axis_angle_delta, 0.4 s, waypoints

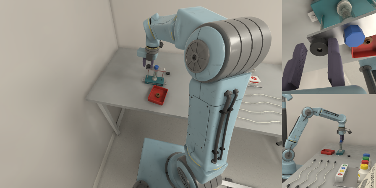R 499 244 124, 0 0 -100, -18 -98 0, 33. Camera 13 200 489, 60 12 -79, 20 -98 0

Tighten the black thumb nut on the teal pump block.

position: 0.0 0.0 0.0; rotation: 0.15 0.00 -0.99 0.2; gripper: 1.7
